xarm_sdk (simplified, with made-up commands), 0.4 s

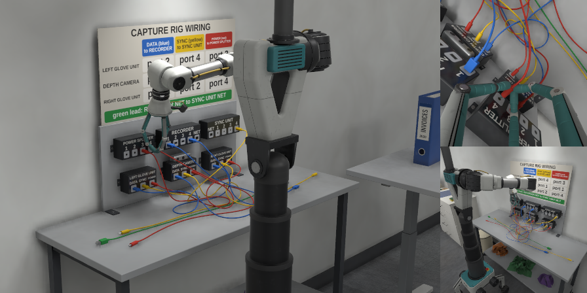R 572 -57 212, 21 -8 -98, -23 96 -13, 4, tips 0 -12 198, 2 5 196, -7 5 197. Base. Camera -1193 1428 843, 68 -69 -26, -71 -70 1
arm.set_servo_cartesian([572.2, -56.5, 211.6, -172.4, 10.3, -165.2])
arm.set_gripper_position(22)
arm.move_thumb(0.0, -12.4, 197.8)
arm.move_index(2.0, 4.9, 195.9)
arm.move_middle(-6.7, 4.8, 196.9)
base.move(0.0, 0.0, 0.0)

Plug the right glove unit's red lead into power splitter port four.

arm.set_servo_cartesian([581.1, -57.1, 211.9, -172.3, 10.3, -165.3])
arm.set_gripper_position(77)
arm.move_thumb(0.0, 8.6, 189.8)
arm.move_index(-12.2, -7.2, 188.7)
arm.move_middle(15.3, -12.1, 185.0)
